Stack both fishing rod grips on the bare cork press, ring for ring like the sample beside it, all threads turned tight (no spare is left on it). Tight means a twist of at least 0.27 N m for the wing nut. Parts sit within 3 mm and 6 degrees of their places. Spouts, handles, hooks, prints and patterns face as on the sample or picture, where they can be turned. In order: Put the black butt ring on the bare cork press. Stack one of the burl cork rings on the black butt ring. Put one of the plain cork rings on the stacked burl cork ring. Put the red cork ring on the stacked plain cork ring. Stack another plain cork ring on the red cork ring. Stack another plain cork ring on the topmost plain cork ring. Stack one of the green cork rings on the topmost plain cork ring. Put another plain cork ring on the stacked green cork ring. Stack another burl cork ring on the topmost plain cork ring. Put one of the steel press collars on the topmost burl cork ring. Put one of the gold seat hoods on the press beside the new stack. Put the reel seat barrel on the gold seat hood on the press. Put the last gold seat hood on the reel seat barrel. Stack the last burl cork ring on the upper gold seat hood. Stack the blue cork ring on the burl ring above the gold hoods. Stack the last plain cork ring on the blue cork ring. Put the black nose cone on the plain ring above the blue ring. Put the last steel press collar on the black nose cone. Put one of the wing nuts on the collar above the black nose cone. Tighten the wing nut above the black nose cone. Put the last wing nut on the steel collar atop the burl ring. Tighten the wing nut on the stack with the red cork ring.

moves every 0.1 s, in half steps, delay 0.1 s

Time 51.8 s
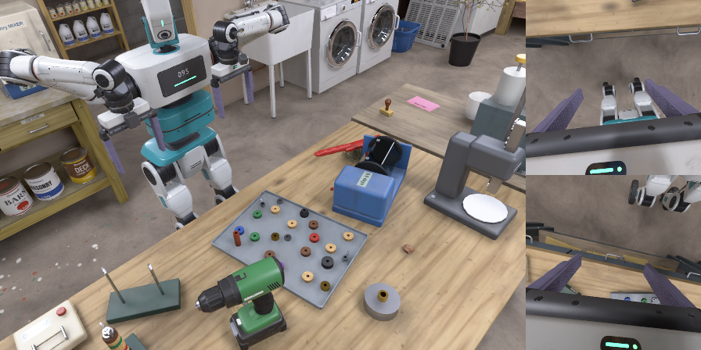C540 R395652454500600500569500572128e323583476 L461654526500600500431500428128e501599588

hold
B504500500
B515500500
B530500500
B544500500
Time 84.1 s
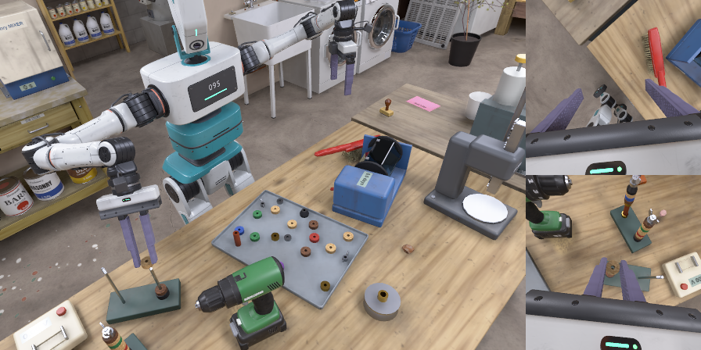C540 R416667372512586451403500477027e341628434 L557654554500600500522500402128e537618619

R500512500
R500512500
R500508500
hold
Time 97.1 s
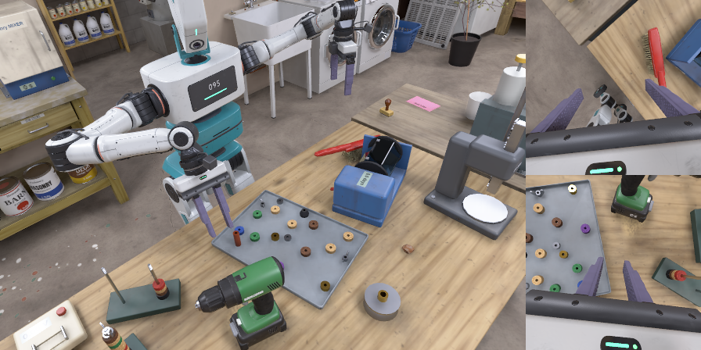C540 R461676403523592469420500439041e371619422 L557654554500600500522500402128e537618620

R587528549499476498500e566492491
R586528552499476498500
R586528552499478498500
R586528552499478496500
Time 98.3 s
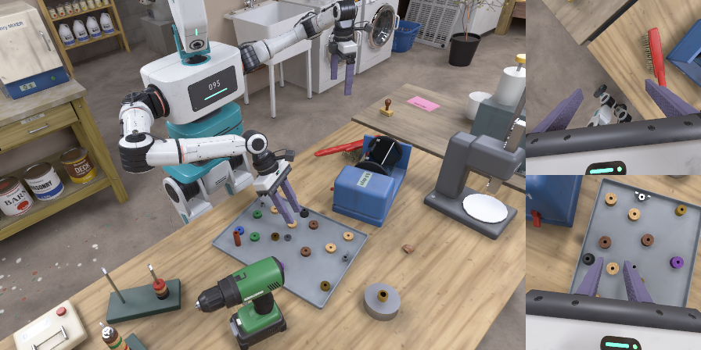C540 R505698431537591480451500413041e409624424 L557654554500600500522500402128e537618620

hold
R500500500
R499502498
R499514498
R499528498
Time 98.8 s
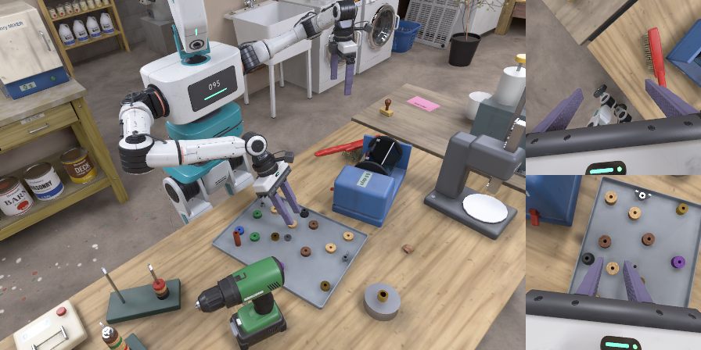C540 R505699431537591480451500413041e409625423 L557654554500600500522500402128e537618620

R500532500
R500528500
R500518500
hold
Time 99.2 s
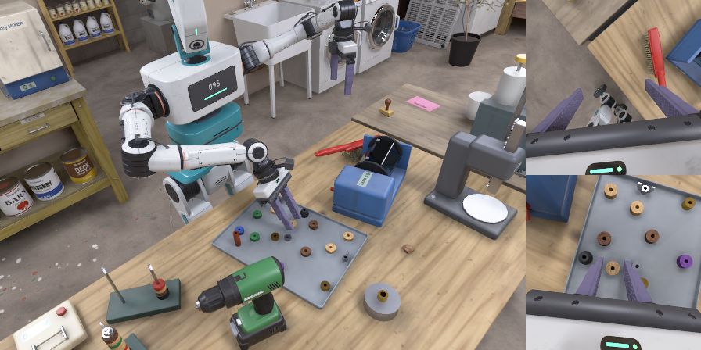C540 R505705431537591480451500413041e410628423 L557654554500600500522500402128e537618620

hold
R499500498500500500483
hold
R500500500
hold
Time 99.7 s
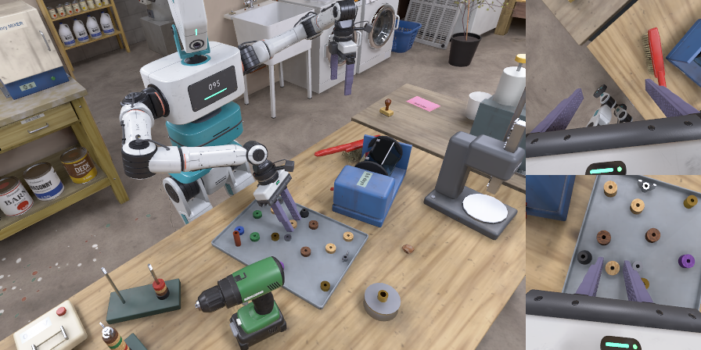C540 R505706430537591480451500413041e410628423 L557654554500600500522500402128e537618620

hold
hold
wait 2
R497474499
R492448496500502500500
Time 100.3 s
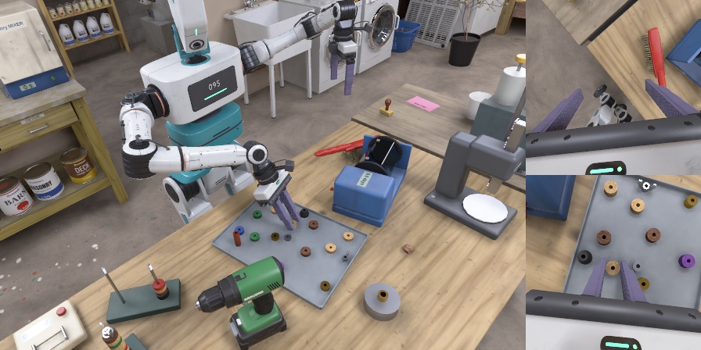C540 R505705431537591480451500413028e409627423 L557654554500600500522500402128e537618620

R469438483501508502500
R441442467501516502500e444466491
R423452456503520501500e432472491
R416464454503522503500e426482492
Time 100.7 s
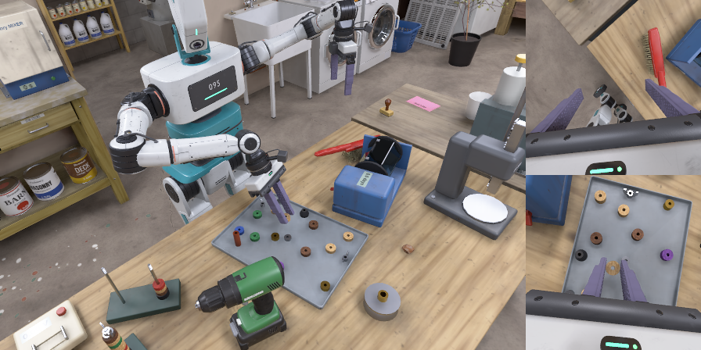C540 R498693426535591477446500416028e402622422 L557654554500600500522500402128e537618620

R413468451503522503500e427488496
R413468451501522504500
R414466450501522504500
R414466450501524502500
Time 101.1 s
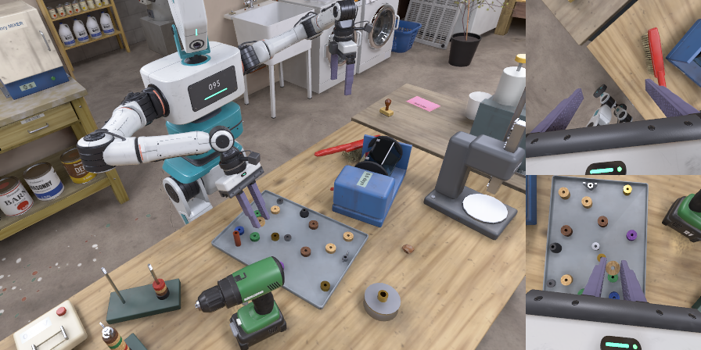C540 R477685414529592473431501428028e381619421 L557654554500600500522500402128e537618620

R414466450501524502500
R413466451501524502500
R413468452499522503500
R413468452498522501500e439498520
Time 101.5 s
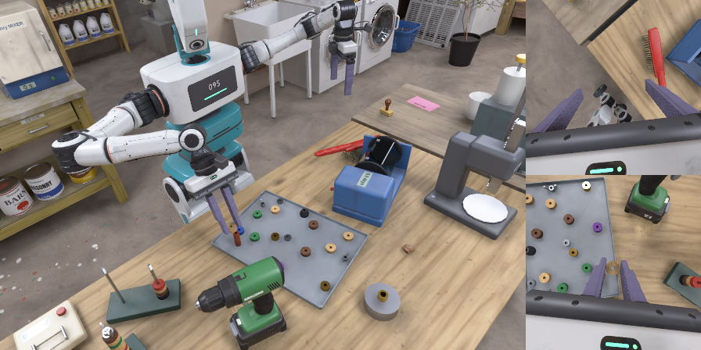C540 R460678404524592469420501440028e369620422 L557654554500600500522500402128e537618620

R414466450498524501500
R413466451498524501500
R413468451498522501500
R413468451498522501500
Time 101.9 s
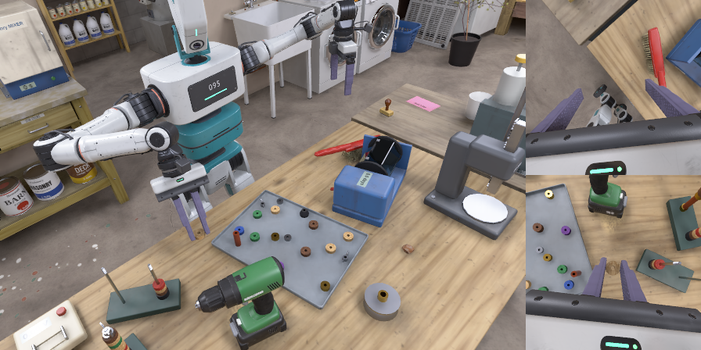C540 R439670392518592464410500456028e352622428 L557654554500600500522500402128e537618620

R413476451498524501500
R413486452498524501500
R426496459497520499500
R446506469496514499500
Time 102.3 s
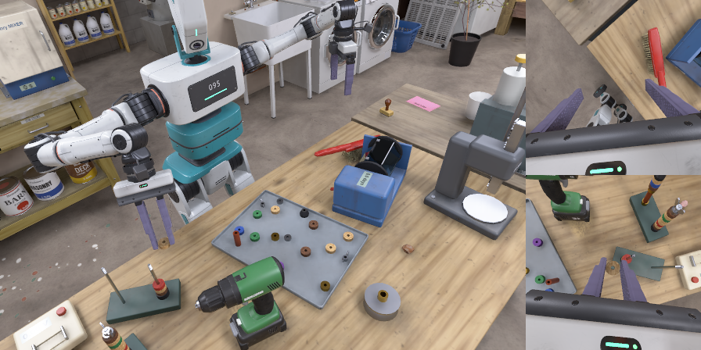C540 R420665381512591461404501473028e343626432 L557654554500600500522500402128e537618620

R472506484
hold
R502500499501502502500
hold
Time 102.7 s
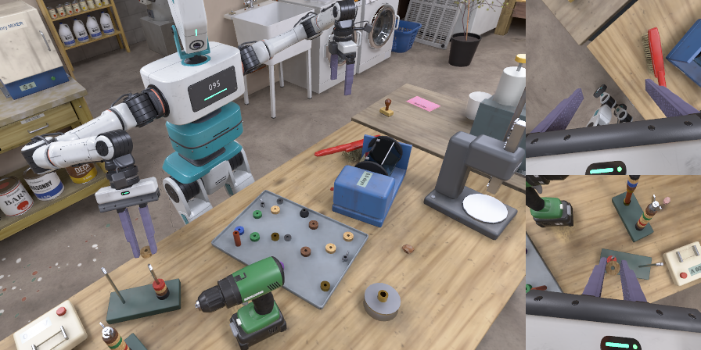C540 R414666378510590459403500477028e341628434 L557654554500600500522500402128e537618620

R500500500500500500500
R499500498
R503502489
R507506477
